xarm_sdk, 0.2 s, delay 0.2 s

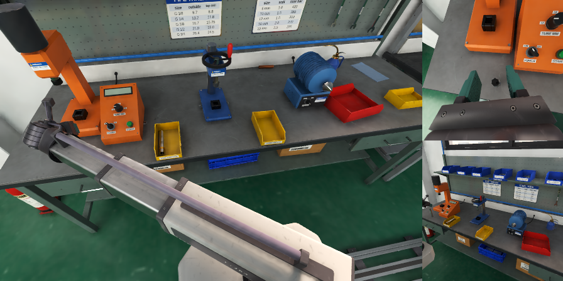R 608 598 175, 74 19 -65, 25 -97 0, 50. Base. Camera 31 156 700, 64 -11 -76, -18 -98 0
arm.set_servo_cartesian([608.2, 598.0, 174.6, 179.7, -49.6, 15.0])
arm.set_gripper_position(454)
base.move(0.0, 0.0, 0.0)

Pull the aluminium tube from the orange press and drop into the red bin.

arm.set_servo_cartesian([613.2, 599.1, 120.6, 180.1, -19.0, 14.7])
base.move(0.0, -0.3, 0.0)
